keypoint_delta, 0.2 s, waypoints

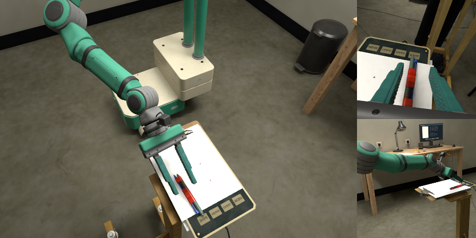R 12 690 277, 43 56 -71, -85 0 -52, 51. Camera 763, 0 80 60, 100 0 0

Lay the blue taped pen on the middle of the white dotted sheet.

R502503499500499500500499500
